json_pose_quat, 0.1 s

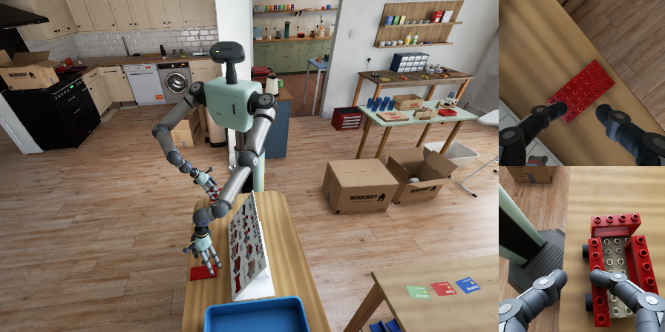R 351 27 929, -42 49 -76, 74 67 2, 22, tips 0 -25 145, 23 101 131, 0 15 143, -23 101 131. L 774 256 930, 26 -4 -97, -14 -99 0, 29, tips 0 24 144, 23 -103 129, 0 -23 146, -23 -103 129. Base. Camera 1130 754 1883, -68 -41 -61, -50 86 -3
{"right": {"position": [0.351, 0.027, 0.929], "rotation": [0.309, -0.380, -0.859, -0.149], "gripper": 0.022, "thumb": [0.000, -0.025, 0.145], "index": [0.023, 0.101, 0.131], "middle": [0.000, 0.015, 0.143], "ring": [-0.023, 0.101, 0.131]}, "left": {"position": [0.774, 0.256, 0.930], "rotation": [0.010, 0.989, -0.068, 0.130], "gripper": 0.029, "thumb": [0.000, 0.024, 0.144], "index": [0.023, -0.103, 0.129], "middle": [0.000, -0.023, 0.146], "ring": [-0.023, -0.103, 0.129]}, "base": [0.000, 0.000, 0.000]}

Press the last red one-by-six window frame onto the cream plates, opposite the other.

{"right": {"position": [0.350, 0.026, 0.920], "rotation": [0.309, -0.384, -0.858, -0.141], "gripper": 0.034, "index": [0.023, 0.103, 0.129], "middle": [0.000, 0.027, 0.148], "ring": [-0.023, 0.103, 0.129]}, "left": {"position": [0.775, 0.256, 0.930], "rotation": [0.011, 0.989, -0.068, 0.129], "ring": [-0.023, -0.103, 0.128]}}
